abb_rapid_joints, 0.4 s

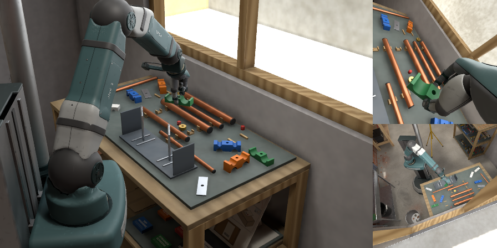R joints -62 31 95 17 3, 337 568 200, -2 2 -100, 50 87 1, 14, tips 15 27 124, 15 67 125, 6 45 62. Torso joints 611. Base. Camera 209 -829 853, 10 88 -47, 99 -11 -1
MoveAbsJ [-62.4,31.1,95.0,16.5,3.0], vmax, fine, tool0;
g_MoveTo 13.9;
Set_thumb [15.4,27.0,123.9];
Set_index [15.5,67.3,124.8];
Set_middle [6.4,44.7,62.3];
Set_torso [610.6];
Set_base [0.0,0.0,0.0];

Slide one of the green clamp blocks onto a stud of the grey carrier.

MoveAbsJ [-71.7,29.8,97.2,16.0,3.2], vmax, fine, tool0;
g_MoveTo 0.0;
Set_thumb [16.2,36.6,121.5];
Set_index [16.6,58.4,122.5];
Set_middle [6.4,44.7,62.2];
